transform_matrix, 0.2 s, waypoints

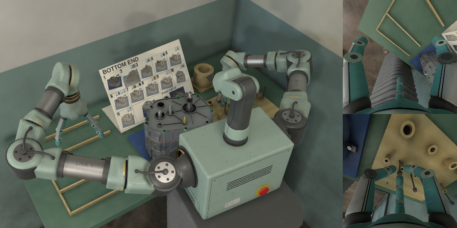R 523 -315 74, 0 0 -100, 16 -99 0, 19, tips 0 -18 146, 15 9 146, -15 8 146. L 409 368 312, 0 0 -100, 98 -19 0, 142, tips 0 82 146, 71 -41 147, -71 -41 147. Base. Camera -555 472 1295, 64 -30 -70, -42 -91 0
right matrix: 0.988 0.157 -0.001 0.523 0.157 -0.988 0.001 -0.315 -0.001 -0.002 -1.000 0.074; gripper: 0.019; thumb: 0.000 -0.018 0.146; index: 0.015 0.009 0.146; middle: -0.015 0.008 0.146
left matrix: 0.192 0.981 0.003 0.409 0.981 -0.192 -0.004 0.368 -0.003 0.004 -1.000 0.312; gripper: 0.142; thumb: 0.000 0.082 0.146; index: 0.071 -0.041 0.147; middle: -0.071 -0.041 0.147
base: 0.000 0.000 0.000

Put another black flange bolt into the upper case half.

right matrix: 0.988 0.156 0.000 0.523 0.156 -0.988 0.001 -0.314 0.000 -0.001 -1.000 0.067; gripper: 0.012; thumb: 0.000 -0.015 0.146; index: 0.012 0.007 0.146; middle: -0.012 0.007 0.146
left matrix: 0.192 0.981 0.004 0.409 0.981 -0.192 -0.004 0.368 -0.004 0.004 -1.000 0.312; thumb: 0.000 0.082 0.147
